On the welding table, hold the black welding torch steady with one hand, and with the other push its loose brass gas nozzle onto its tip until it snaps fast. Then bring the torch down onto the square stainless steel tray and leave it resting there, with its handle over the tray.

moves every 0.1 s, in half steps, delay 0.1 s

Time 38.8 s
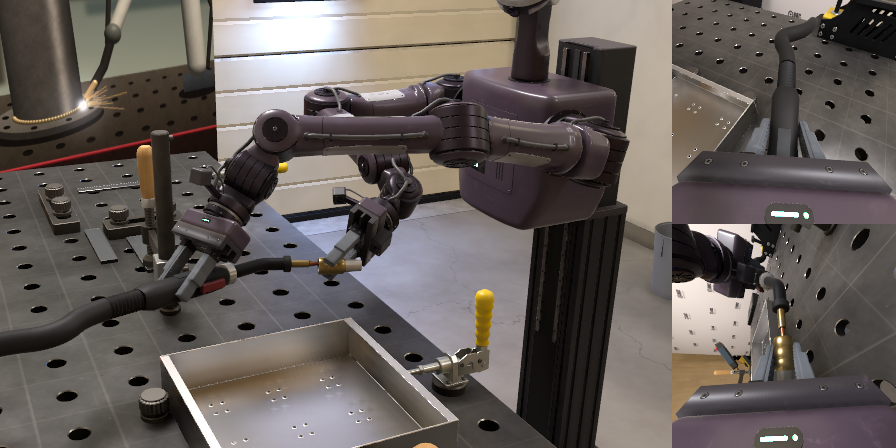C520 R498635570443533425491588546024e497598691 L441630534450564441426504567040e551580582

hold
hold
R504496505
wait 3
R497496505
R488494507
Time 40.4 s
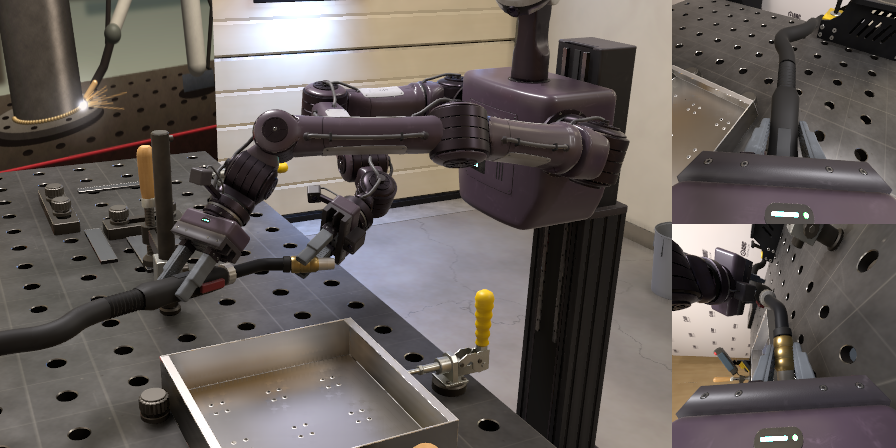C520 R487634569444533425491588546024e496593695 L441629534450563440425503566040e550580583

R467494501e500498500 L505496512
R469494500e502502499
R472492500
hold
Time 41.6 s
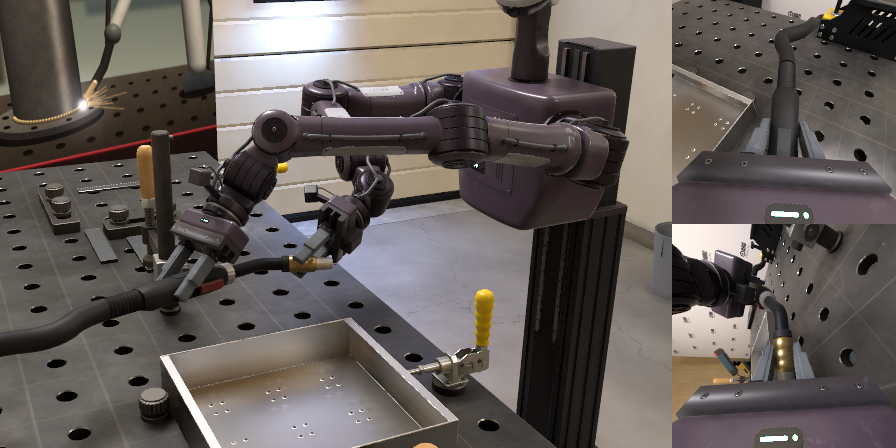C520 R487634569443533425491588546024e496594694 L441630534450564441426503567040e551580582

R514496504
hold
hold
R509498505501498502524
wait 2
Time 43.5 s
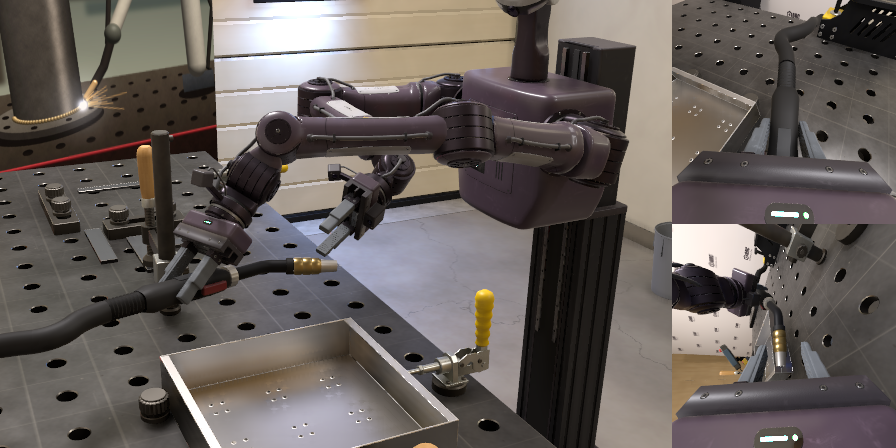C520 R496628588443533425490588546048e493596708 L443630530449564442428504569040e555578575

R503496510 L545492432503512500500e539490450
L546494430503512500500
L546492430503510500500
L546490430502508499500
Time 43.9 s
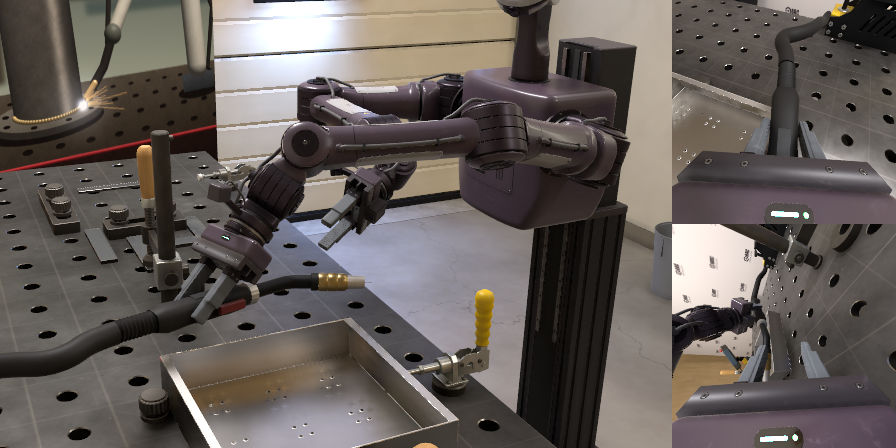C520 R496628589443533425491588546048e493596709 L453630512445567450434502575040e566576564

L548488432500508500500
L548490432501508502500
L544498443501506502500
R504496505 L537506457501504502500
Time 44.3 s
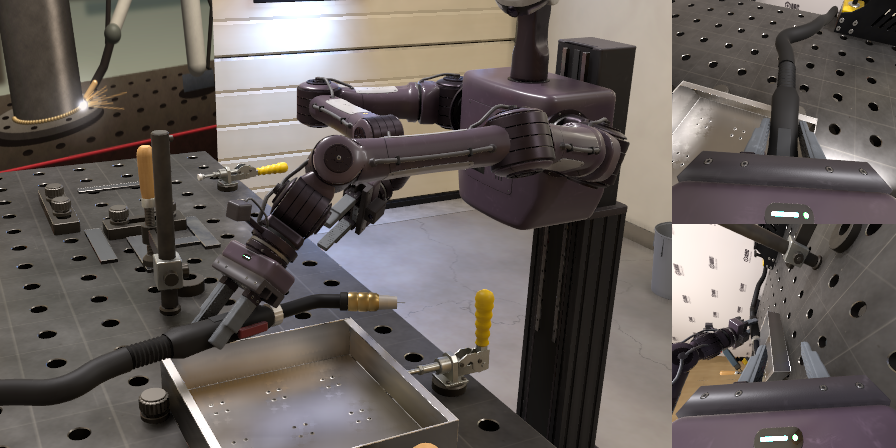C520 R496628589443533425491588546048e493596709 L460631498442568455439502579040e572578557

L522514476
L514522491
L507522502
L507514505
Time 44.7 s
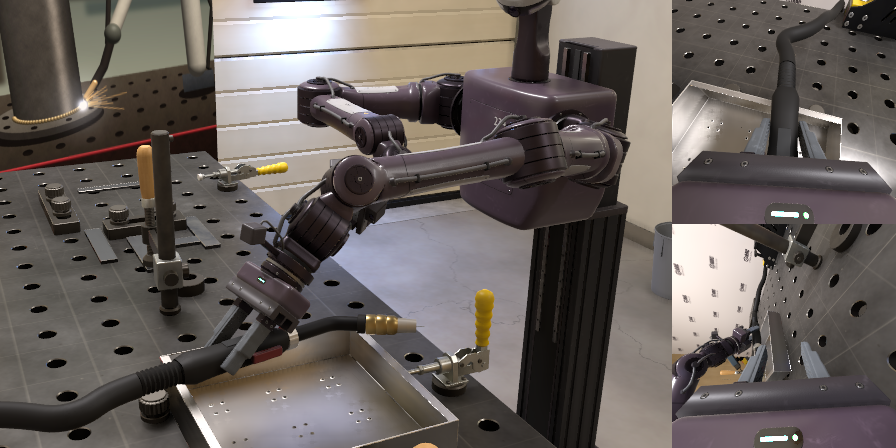C520 R496628589443533425491588546048e493596709 L464636493442568456440501580040e574581556

L507506505
L507500505
hold
R503498503
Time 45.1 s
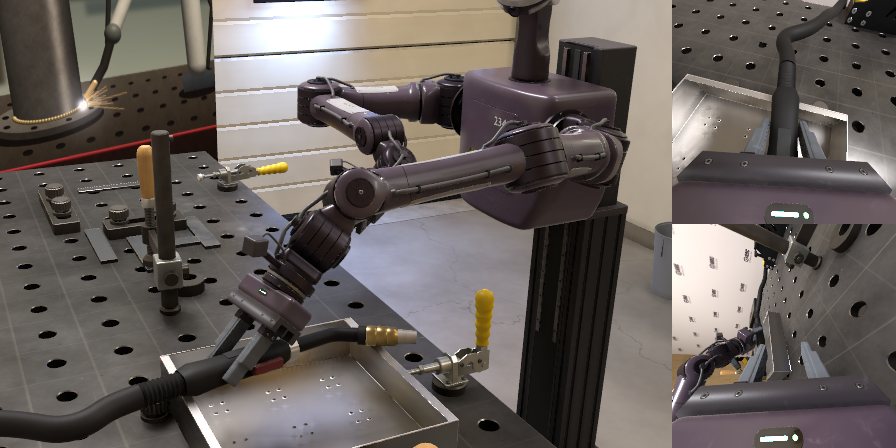C520 R496628589442533425491588546048e493596709 L464638493442568456440501580040e574582555

hold
hold
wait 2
L504498505
L504500505499500498520
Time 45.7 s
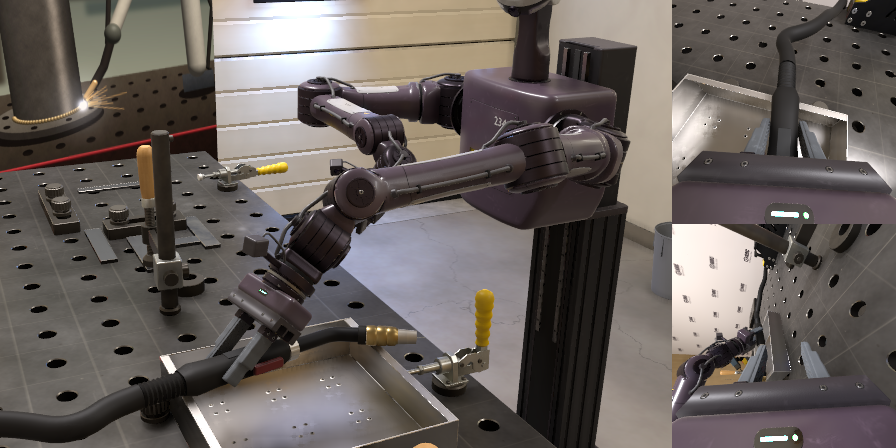C520 R497628589442533425491588546048e493596709 L464638493442568456440501580040e574582555

hold
hold
hold
hold
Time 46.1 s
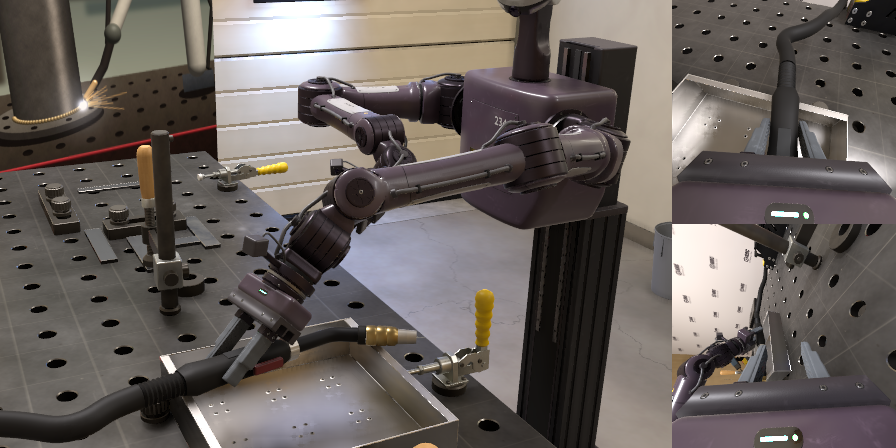C520 R497628589443533425491588546048e493596709 L464639493442568455440501580048e574582555

hold
hold
L501498504
hold
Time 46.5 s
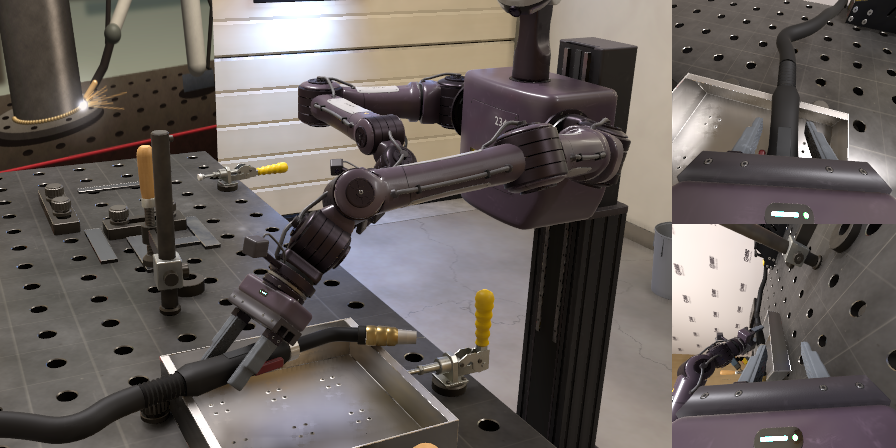C520 R497628589443533425491588546048e493596709 L464639493442568455440501580060e573582555

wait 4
L504496505
hold
hold
hold
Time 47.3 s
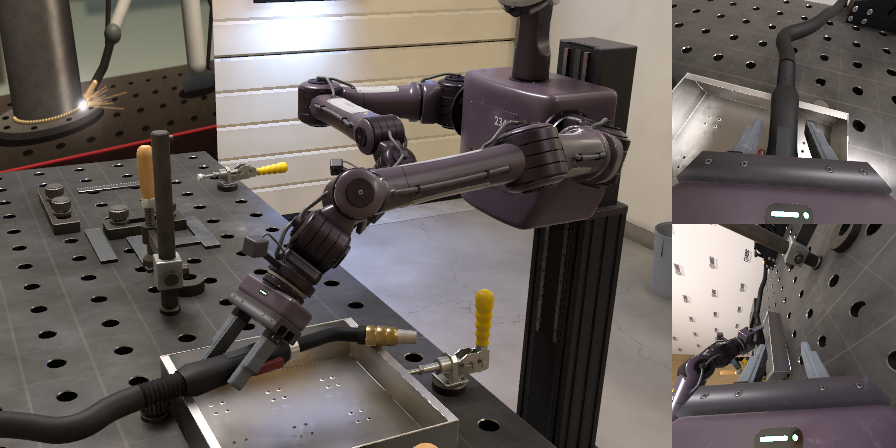C520 R497628589442533425491588546048e493596709 L464639493442568455440501580060e574582555

L508490509
L514480514
L524462519
L532446526
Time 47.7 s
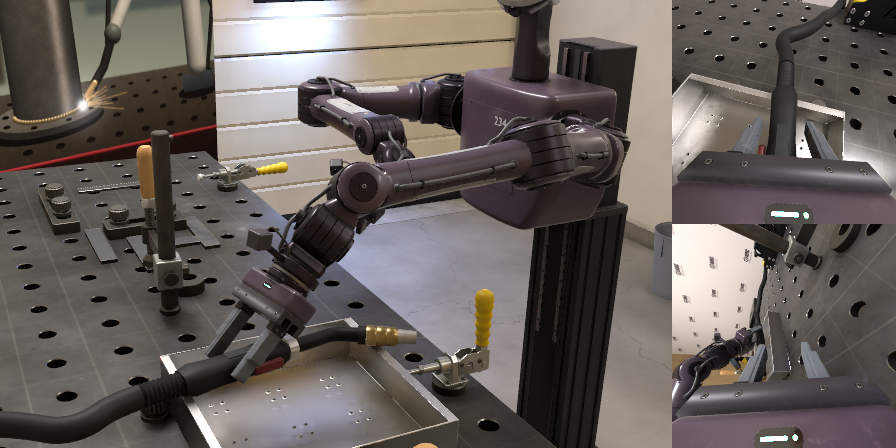C520 R497628589443533425491588546048e493596709 L467635495442568455440502580060e578579553

L530432524
L525424521e521462503
L520426517e512464508
L516434513e503472510
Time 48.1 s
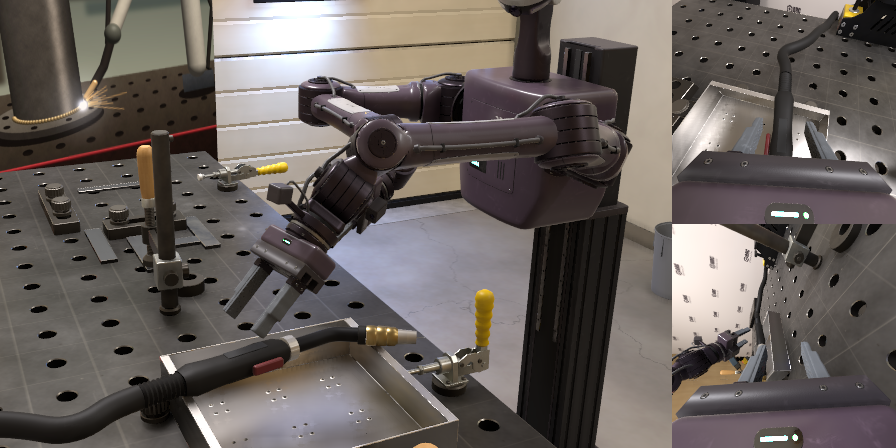C520 R497628589443533425491588546048e493596709 L472619500442568455440502580060e585570552

L510454509
L505472506
L504486505
hold
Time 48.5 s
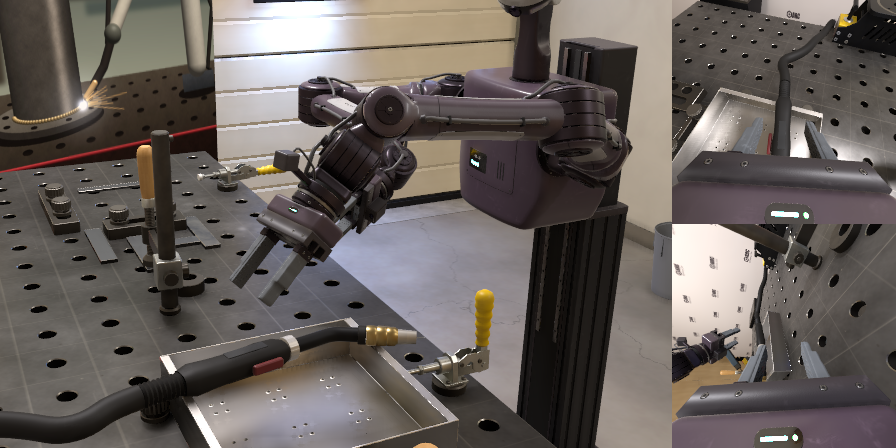C520 R497628589443533425491588546048e493596709 L474612501442568455440502580060e586567553

hold
hold
hold
hold
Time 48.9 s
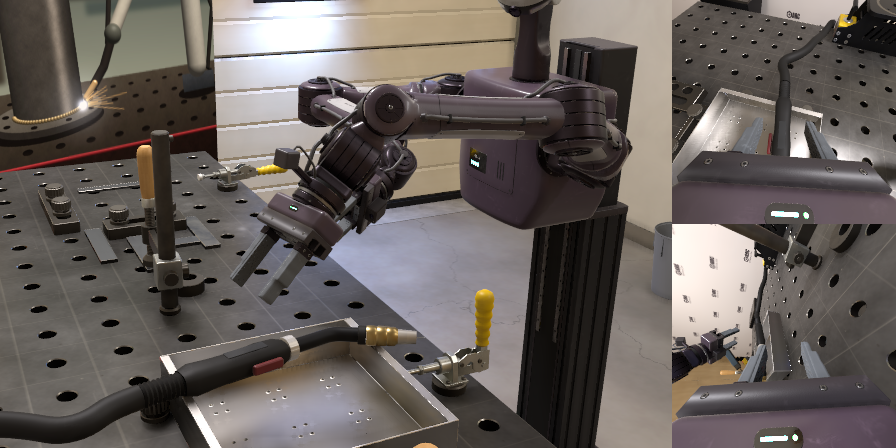C520 R497628589443533425491588546048e493596709 L474612501442568455440502580060e586567553

hold
hold
hold
hold
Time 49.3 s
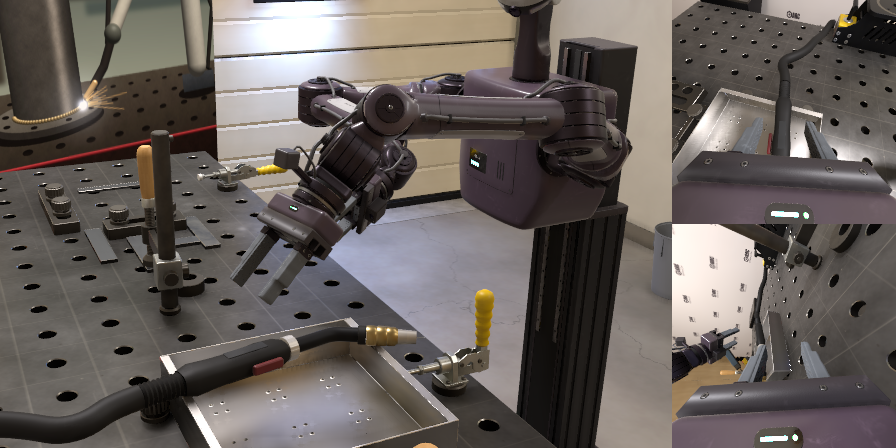C520 R497628589443533425491588546048e493596709 L474612501442568455440502580060e586567553

done
